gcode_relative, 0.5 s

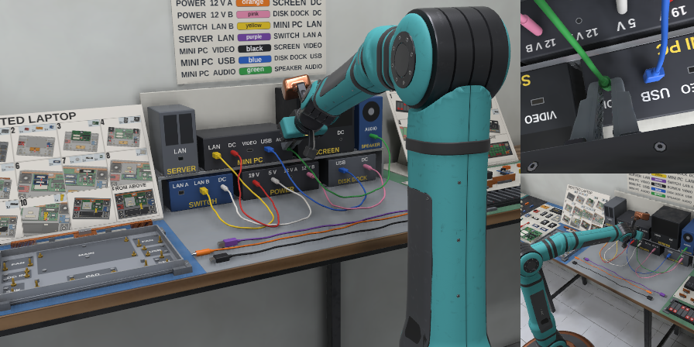R 789 -163 146, 83 -4 -56, 5 100 0, 10. Camera -426 499 415, 88 -42 -24, -44 -90 -4

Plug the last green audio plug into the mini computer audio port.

G91 G1 X10.2 Y0.3 Z0.3 A-0.3 B-0.7 C-0.1 S0.3
